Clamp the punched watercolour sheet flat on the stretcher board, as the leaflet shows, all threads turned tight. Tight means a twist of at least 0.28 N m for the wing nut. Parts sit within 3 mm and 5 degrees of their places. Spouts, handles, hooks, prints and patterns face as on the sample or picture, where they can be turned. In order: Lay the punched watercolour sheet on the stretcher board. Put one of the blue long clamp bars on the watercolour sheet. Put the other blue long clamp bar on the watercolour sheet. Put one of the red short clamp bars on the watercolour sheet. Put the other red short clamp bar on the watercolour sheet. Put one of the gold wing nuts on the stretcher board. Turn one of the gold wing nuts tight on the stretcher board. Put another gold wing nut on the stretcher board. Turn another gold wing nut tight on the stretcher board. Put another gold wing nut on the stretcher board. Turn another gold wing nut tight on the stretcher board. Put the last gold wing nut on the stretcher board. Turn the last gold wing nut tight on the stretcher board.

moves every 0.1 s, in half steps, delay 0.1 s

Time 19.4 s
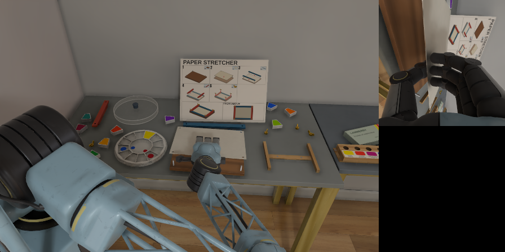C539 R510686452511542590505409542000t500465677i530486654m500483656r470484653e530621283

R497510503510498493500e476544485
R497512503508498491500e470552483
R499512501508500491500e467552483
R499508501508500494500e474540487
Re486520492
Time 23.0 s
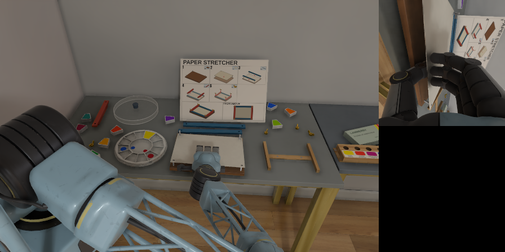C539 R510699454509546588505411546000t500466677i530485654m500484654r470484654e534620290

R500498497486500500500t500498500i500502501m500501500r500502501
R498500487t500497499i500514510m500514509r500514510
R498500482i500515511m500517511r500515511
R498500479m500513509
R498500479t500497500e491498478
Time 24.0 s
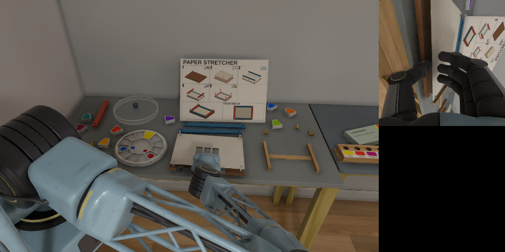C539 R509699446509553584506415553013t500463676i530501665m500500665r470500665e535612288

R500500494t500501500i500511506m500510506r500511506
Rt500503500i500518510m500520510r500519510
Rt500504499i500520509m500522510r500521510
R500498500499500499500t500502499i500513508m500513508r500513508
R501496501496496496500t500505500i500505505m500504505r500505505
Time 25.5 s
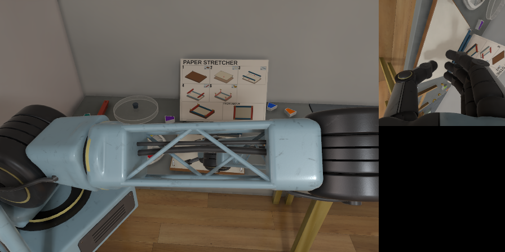C539 R511689447498571570471433568015t500478676i530517678m500517678r470517678e545561319

R510458515481486491500t500501500i500500501m500501500r500501500
R512456517481490493500i500501500m500501500r500501500
R510452518480494495500r500502501
R512448517480496495500t500499501i500501500
R510448518481498496500
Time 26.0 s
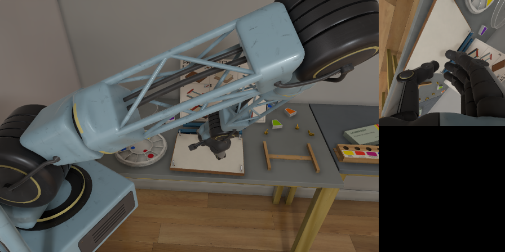C539 R514677451497583556458448575013t500481675i530517678m500517678r470517678e531521349

R513450518483502498500
R513454518484504499500
R513454518484506499500
R513454518484506499500
R513454518486508500500
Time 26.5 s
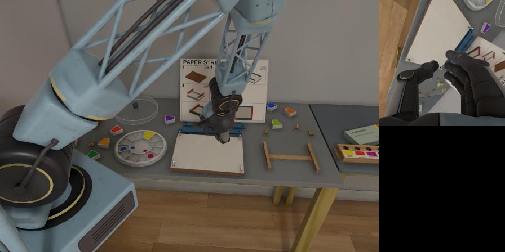C539 R517666454499589545459458581013t500481676i530517678m500517678r470517678e514503365

R512456519486512503500
R515456519486516503500e409454568
R515456522486516503500e416462561
R518454522486518503500e421470555
R521452525485520505500e425478553
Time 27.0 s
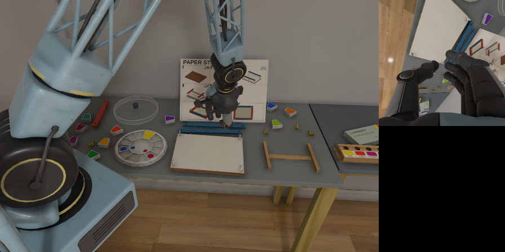C539 R521655459501594535469467589013t500481676i530517678m500517678r470517678e492490382

R521454528482524508500e435486549
R522454529479528508500e445494550
R525458529479532508500e449500554
R526462530480532506500
R524468530479532505500
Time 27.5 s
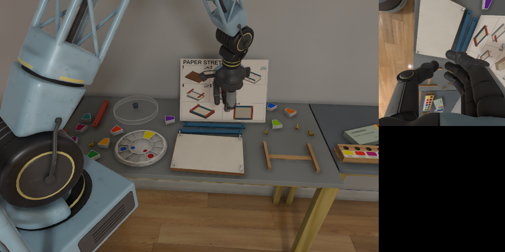C539 R527643465501598520492481598013t500481676i530517678m500517678r470517678e477486394

R524474530479532505500
R521480528480528503500
R518488522483524501500
R512494514487516499500
R506496508494508500500
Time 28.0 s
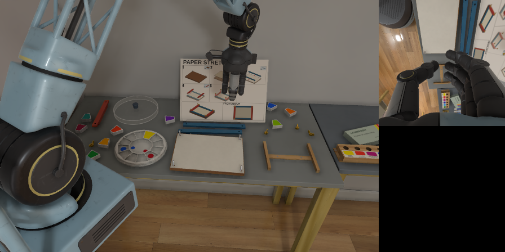C539 R532637472500600503518497598013t500481676i530517678m500517678r470517678e470491407

hold
R501500499500500500500
hold
B502500502
B512500513
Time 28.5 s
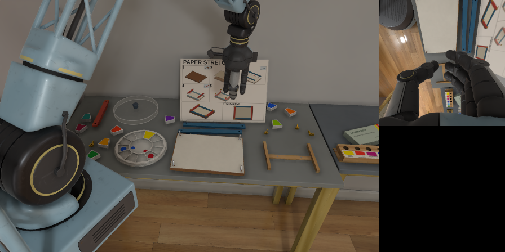C539 R533636473500600500521500598013t500481676i530517678m500517678r470517678e469493409

B528501531
R499502507 B542502547
B548502552
B544502546
B531501534
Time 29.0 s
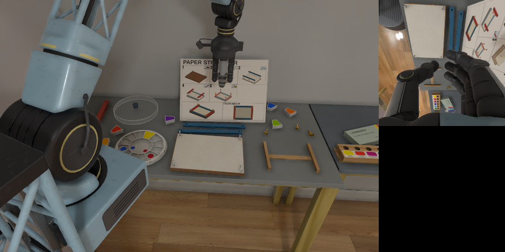C539 R523636499500600500510500599013t500481676i530517678m500517678r470517678e467493428

hold
R502498493
hold
hold
hold
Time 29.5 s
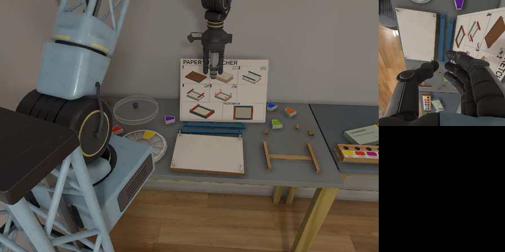C539 R517636510501600500504500600013t500481676i530517678m500517678r470517678e465493437

hold
hold
hold
hold
hold
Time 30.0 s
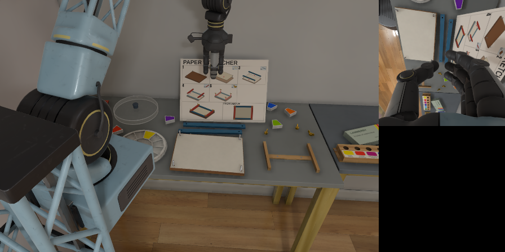C539 R517636511500600500504500600013t500481676i530517678m500517678r470517678e465493437

hold
R500502500
R500510500e500510500
R500520500e500522500
R500532500e499534498
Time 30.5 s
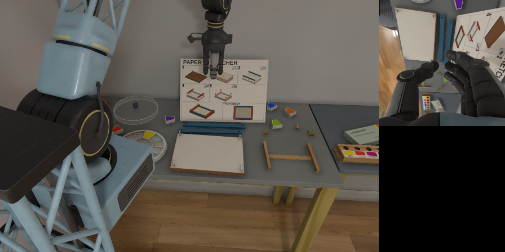C539 R517637511500600500504500600013t500481676i530517678m500517678r470517678e465493437

R500540500e499540498
R500550500e501546502
R500556500e504550505
R500552500e502548503
R499546498e500544500
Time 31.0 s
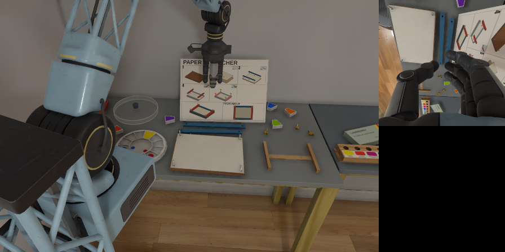C539 R517648511500600500504500600013t500481676i530517678m500517678r470517678e465504438

R499540498e499542498
R500544500e500544500
R501546502e500544500
R500542500e500544500
R500542500e500544500
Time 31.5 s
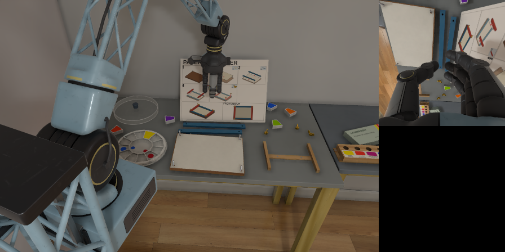C539 R517660511500600500504500600013t500481676i530517678m500517678r470517678e466515438

R500542500e499542498
R500544500e500544500
R500542500e499542498
R499542498e500544500
R500544500e500544500
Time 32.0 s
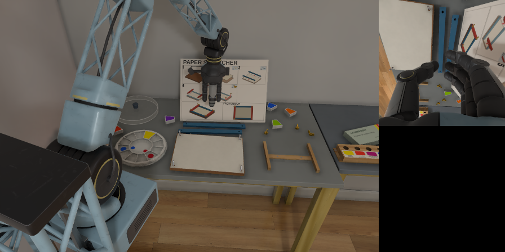C539 R517671511500600500504500600013t500481676i530517678m500517678r470517678e465527438

R500544500e500544500
R500542500e500542500
R500538500e499540498
R500542500e500542500
R500542500e500542500
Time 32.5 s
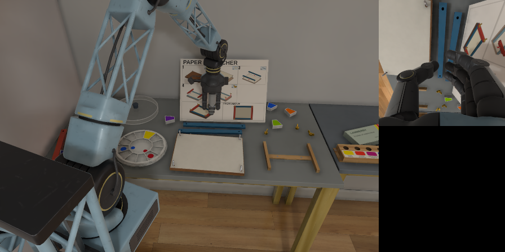C539 R517682511500600500504500600013t500481676i530517678m500517678r470517678e465538438

R502542499e500542500
R502538499e499540498
R500534500e498538497
R500524500e498532494
R500512500e499518496
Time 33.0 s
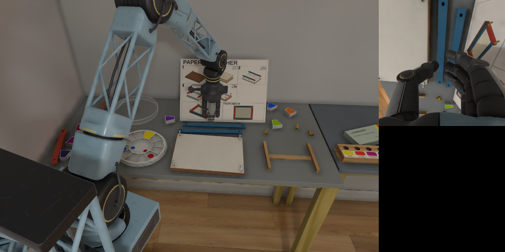C539 R517692511500600500504500600013t500481676i530517678m500517678r470517678e465548438

hold
R500502500
hold
hold
hold
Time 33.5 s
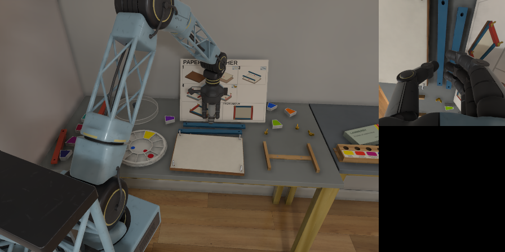C539 R517694511500600500504500600013t500481676i530517678m500517678r470517678e465550437

R499516498
R499530498
R499542498
R500542500
R499542498
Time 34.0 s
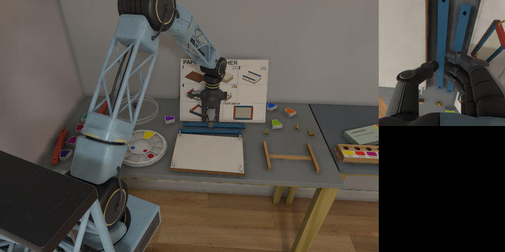C539 R517700510500600500504500600013t500481676i530517678m500517678r470517678e466552439

R500538500
R500530500
R500522500
R500514500
R502508499
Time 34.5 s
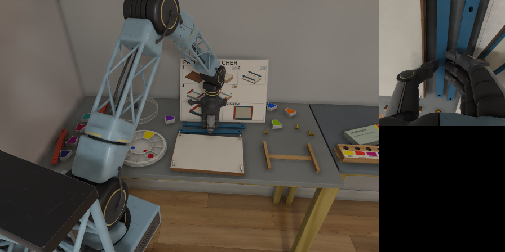C539 R517708510500600500504500600013t500481676i530517678m500517678r470517678e469557443

hold
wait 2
Rt500503500i500497500m500497500r500497500
Rt500505500i500495500m500495500r500496500
Rr500495500
Rt500505500i500500499m500495500r500495500
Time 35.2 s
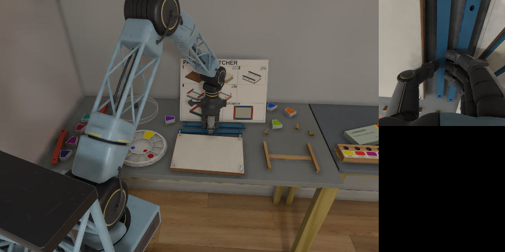C539 R517709510500600500504500600008t500483676i530515678m500515678r470515678e469557443

Rt500505500i500501500m500495500r500495500
Rt500505500m500495500r500495500
Rt500505500m500498500r500499500
R499504498t500504498i500498499m500498499r500498499
Rt500510495i500494498m500494497r500494497
